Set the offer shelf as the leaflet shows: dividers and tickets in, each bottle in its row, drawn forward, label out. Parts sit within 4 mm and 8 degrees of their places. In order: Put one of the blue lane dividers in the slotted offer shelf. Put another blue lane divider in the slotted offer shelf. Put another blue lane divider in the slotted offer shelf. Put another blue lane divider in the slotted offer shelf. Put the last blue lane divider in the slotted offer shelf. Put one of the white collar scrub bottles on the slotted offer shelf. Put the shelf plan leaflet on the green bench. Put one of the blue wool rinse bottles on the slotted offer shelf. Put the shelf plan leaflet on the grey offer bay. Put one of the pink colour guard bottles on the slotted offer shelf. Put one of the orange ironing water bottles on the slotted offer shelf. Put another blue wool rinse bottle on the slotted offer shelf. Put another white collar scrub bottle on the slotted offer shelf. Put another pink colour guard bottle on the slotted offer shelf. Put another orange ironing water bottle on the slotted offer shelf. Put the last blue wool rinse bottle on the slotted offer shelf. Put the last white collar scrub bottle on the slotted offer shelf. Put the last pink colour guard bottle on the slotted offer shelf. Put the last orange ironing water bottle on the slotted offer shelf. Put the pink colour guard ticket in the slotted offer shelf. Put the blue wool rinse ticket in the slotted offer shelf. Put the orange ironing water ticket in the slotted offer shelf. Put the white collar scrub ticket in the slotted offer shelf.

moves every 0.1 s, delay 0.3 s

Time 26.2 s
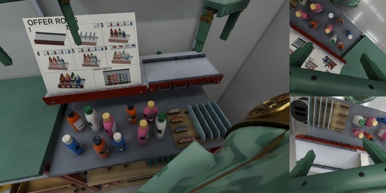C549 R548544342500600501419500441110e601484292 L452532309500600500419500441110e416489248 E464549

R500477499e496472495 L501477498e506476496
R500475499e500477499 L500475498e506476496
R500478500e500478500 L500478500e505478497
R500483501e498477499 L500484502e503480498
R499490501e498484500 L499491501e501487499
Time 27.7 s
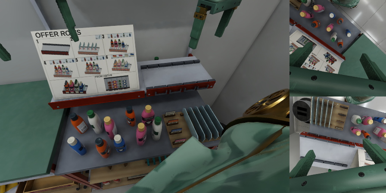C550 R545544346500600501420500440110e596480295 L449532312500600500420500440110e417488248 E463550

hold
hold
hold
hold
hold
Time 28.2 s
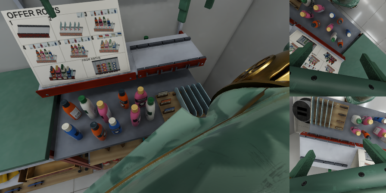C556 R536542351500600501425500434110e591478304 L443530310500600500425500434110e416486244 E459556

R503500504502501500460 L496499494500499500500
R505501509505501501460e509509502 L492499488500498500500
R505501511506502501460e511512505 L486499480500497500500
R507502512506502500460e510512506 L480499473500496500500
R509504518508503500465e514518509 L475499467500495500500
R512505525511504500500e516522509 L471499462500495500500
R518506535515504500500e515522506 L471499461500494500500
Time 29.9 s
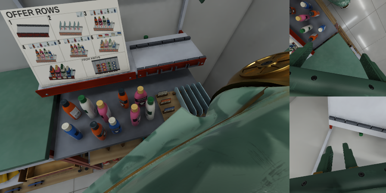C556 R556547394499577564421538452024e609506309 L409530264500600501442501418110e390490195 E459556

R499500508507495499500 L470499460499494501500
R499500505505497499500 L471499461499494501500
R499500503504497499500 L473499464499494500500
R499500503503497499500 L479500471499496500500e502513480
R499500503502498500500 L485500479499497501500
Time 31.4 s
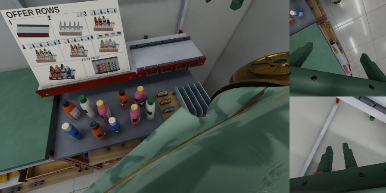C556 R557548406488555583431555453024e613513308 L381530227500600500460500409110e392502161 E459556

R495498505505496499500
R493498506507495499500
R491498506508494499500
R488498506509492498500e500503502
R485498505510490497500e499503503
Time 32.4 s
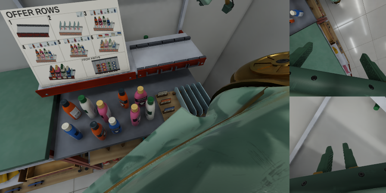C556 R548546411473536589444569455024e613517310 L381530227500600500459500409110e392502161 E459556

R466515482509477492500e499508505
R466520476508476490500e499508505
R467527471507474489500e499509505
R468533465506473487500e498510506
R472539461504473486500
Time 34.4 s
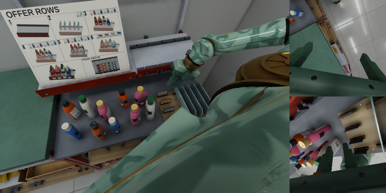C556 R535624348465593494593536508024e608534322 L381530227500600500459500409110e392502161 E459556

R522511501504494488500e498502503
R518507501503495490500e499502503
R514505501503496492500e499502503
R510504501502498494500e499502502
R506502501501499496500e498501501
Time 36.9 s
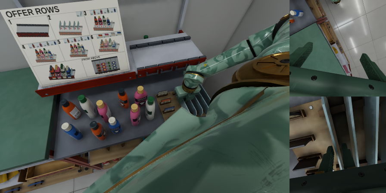C556 R552655347500600501596499527005e598544333 L381530227500600500459500409110e392502161 E459556

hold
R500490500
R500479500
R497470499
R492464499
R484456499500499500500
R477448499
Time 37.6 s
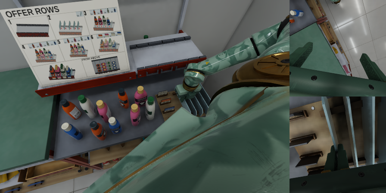C556 R553650347500600502596499527003e600542331 L381530226500600500459500409110e392502161 E459556

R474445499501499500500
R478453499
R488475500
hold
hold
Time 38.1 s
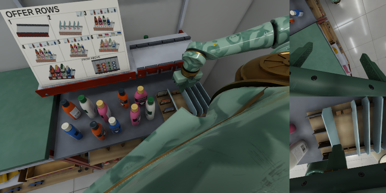C556 R542623346500600504596499528000e605535326 L381530227500600500459500409110e392502161 E459556

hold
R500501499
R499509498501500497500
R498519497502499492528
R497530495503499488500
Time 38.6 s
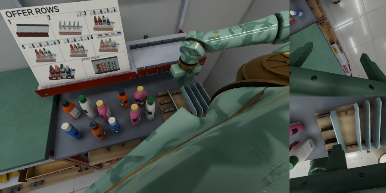C556 R540619346500600503596499528000e605535326 L381530226500600500459500409110e392502161 E459556

R496537494504499486500
R496538493504498485500
R496536493504498486500
R498528495503499489500
R500519497502499493500
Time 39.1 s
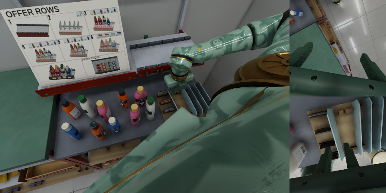C556 R539632344516599507594483529028e595543335 L381530226500600500459500409110e392502161 E459556

R500509499501499497500
R501503499
hold
hold
R503506501500500499500
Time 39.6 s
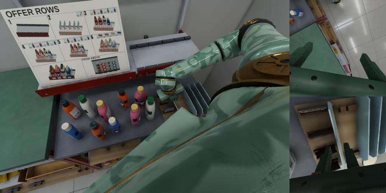C556 R538645342532594512589466530028e581554342 L381530226500600500459500409110e392502161 E459556

R505513502
R506516502501501499500
R507516502
R506514501500500500500
R504511501
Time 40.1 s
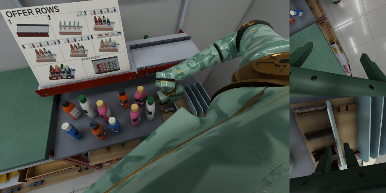C556 R539649343533593512589464530028e580557342 L381530227500600500459500409110e392502161 E459556

R503507501
hold
hold
R500499500500500500472
hold
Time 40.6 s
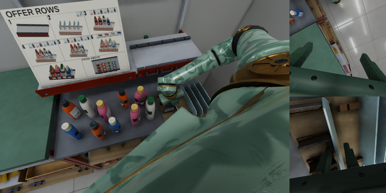C556 R542655344534593512589464529028e580559341 L381530226500600500459500409110e392502161 E459556

hold
hold
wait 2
R500491500500500502500
R501481500499500504500
R500473500499500504500
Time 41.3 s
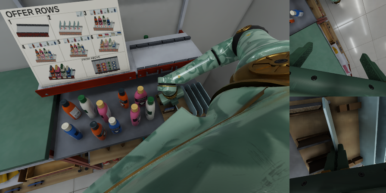C556 R542655344534593512589464529003e580559341 L381530227500600500459500409110e392502161 E459556

R497468500499501503500
R490459502500504504500
R484451502501506505500
R481445503501508505500
R480444504501509505500
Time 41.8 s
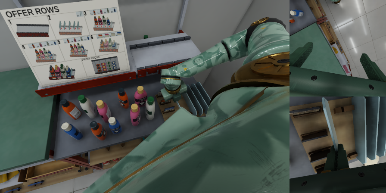C556 R541644344528595511591469529003e586552339 L381529227500600500459500409110e392502161 E459556

R479446506500508505500
R478451510500507505500
R477463518500504504500e490491508
R475475526500502504500e484494511
R471485537499499504500
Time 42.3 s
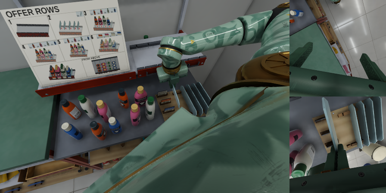C556 R531615346520598510596479515003e591543338 L381530227500600500459500409110e392502161 E459556

R467492546498497505500
R465495551498495505500
R465496551499494505500
R466496551500494506500
R467497549500495506500
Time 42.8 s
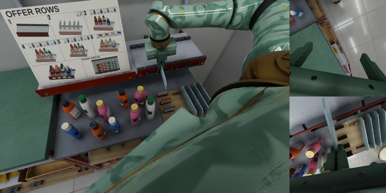C556 R517602362512599507598487514003e581541344 L381529226500600500459500409110e392502161 E459556

R471499542501496505500
R477501534501496504500
R485506522501497503500
R492511512501499502500
R497508505
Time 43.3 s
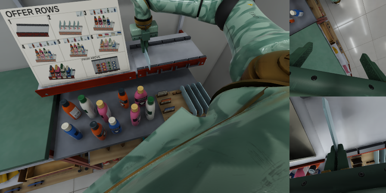C556 R499601389503600505597496524003e561542351 L381529226500600500459500409110e392502161 E459556

hold
hold
R501500499
hold
hold
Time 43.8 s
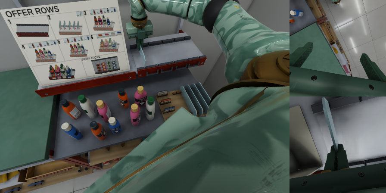C556 R494604395500600506596499526003e555544352 L381529226500600500459500409110e392502161 E459556

R500501500
R500502500
R500503500
R501504500
R501505499
R501505498
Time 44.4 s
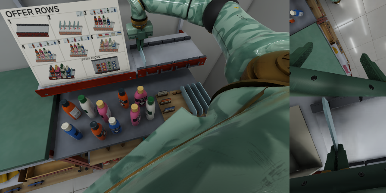C556 R494605395500600506596498526003e555545352 L381529226500600500459500409110e392502161 E459556

R501505498499500500500
R501504500
R500504501498500500500
R500505501498500499500
R500506500
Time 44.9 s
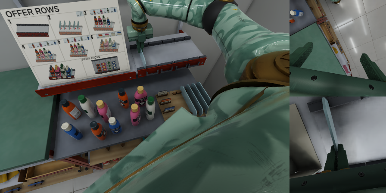C556 R495608395500600505597499526003e555546352 L381529226500600500459500409110e392502161 E459556

R500505500499500499500
R500504501
R500502501500500500500
hold
hold
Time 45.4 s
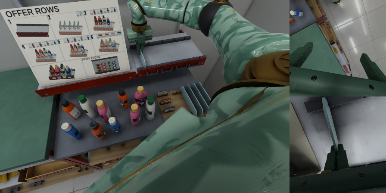C556 R494611395501600501597499526003e552547352 L381529226500600500459500409110e392502161 E459556

R500500500500500500500
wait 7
R500500500500500500521
hold
hold
hold
R500497499
R501488499
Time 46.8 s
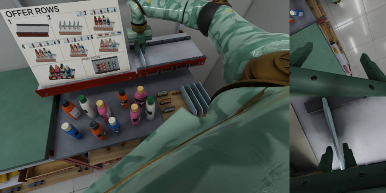C556 R494611396501600501597498526024e552547352 L381529226500600500459500409110e392502161 E459556

R502479500
R505477498
R510482494
R520492486
R531501479
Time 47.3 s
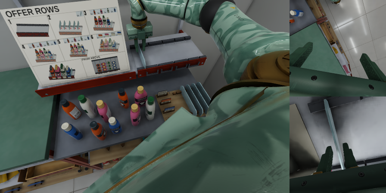C556 R495605395501600501597499526024e553545352 L381529226500600500459500409110e392502161 E459556

R539509471
R545514465
R547517463
R547520462
R546524465
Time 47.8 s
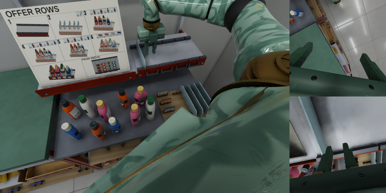C556 R510604385501600502597499526024e569543349 L381529226500600500459500409110e392502161 E459556

R545529469
R544533471
R544535472
R543536472500500500500
R542535473
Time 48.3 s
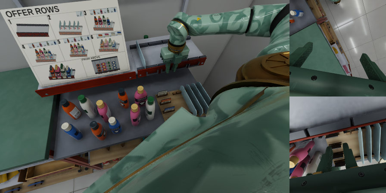C556 R537620365501600501597499526024e597539333 L381529226500600500459500409110e392502161 E459556

R538532477
R533530480
R522525486
R512519492
R505510497
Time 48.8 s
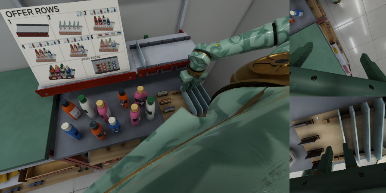C556 R558638351501600501596499527024e605535325 L381529226500600500459500409110e392502161 E459556

hold
hold
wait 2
R499511500
R499523499
R500526499
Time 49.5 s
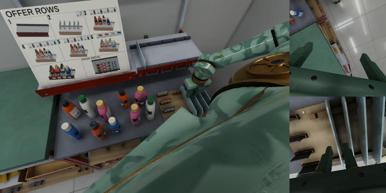C556 R562644349501600501596499526024e605535326 L381529226500600500459500409110e392502161 E459556

R501521500
R501512500
hold
hold
R500499500501500500476
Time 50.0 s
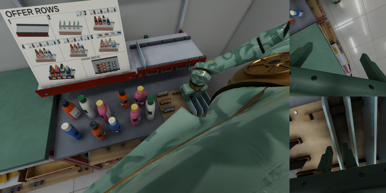C556 R561654349501600501596499527024e601541329 L381529226500600500459500409110e392502161 E459556

hold
hold
hold
hold
hold
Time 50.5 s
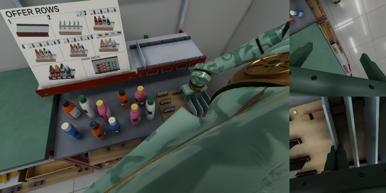C556 R561655349501600502596499527003e601542330 L381529226500600500459500409110e392502161 E459556

R500491500
R500480500
R497471499
R493465499
R487455500500501500500e513485486
R482448500
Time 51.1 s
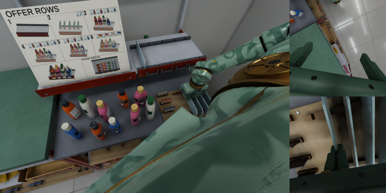C556 R561650349501600502596499527003e603539328 L381529226500600500459500409110e392502161 E459556

R479445500501501501500
R478444501501502500500
R478447504500502500500
R478454508500501500500
R476466516
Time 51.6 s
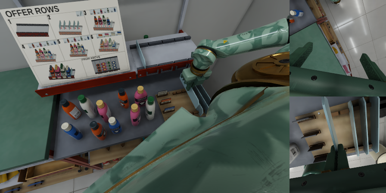C556 R553622349500600504597499524003e609530320 L382529226500600500459500409110e392502161 E459556

R474477526
R470486538500499500500
R466491547501499501500
R465495550501499501500
R465498550502498500500e459518531
